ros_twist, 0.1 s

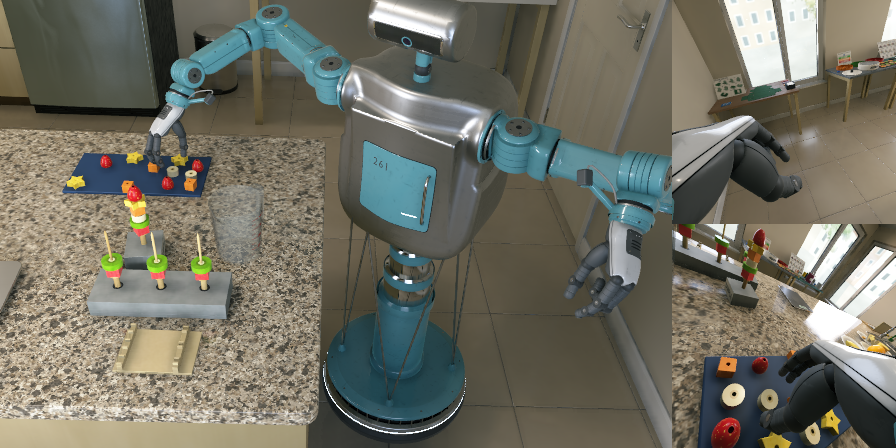R 330 -568 60, 3 15 -99, 99 -17 0, 55, tips 15 12 125, 22 82 126, 4 82 126. L 456 509 291, 34 -37 -87, -73 -68 0, 14, tips 15 -27 124, 15 -67 125, 7 -44 74. Base. Camera 1266 604 991, -65 -44 -62, -59 81 4

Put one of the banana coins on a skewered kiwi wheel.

right_twist: {linear: {x: -0.003, y: 0.003, z: -0.032}, angular: {x: 0.00, y: 0.00, z: 0.00}}
right_gripper: {position: 0.053}
right_thumb: {thumb_x: 0.000, thumb_y: 0.029, thumb_z: 0.000}
right_index: {index_x: -0.005, index_y: -0.026, index_z: 0.000}
right_middle: {middle_x: 0.000, middle_y: -0.025, middle_z: 0.000}
left_twist: {linear: {x: 0.000, y: 0.000, z: 0.000}, angular: {x: 0.00, y: 0.00, z: 0.00}}
left_gripper: {position: 0.014}
left_thumb: {thumb_x: 0.000, thumb_y: 0.000, thumb_z: 0.000}
left_index: {index_x: 0.000, index_y: 0.000, index_z: 0.000}
left_middle: {middle_x: 0.000, middle_y: 0.000, middle_z: 0.000}
cmd_vel: {linear: {x: 0.000, y: 0.000}, angular: {z: 0.00}}
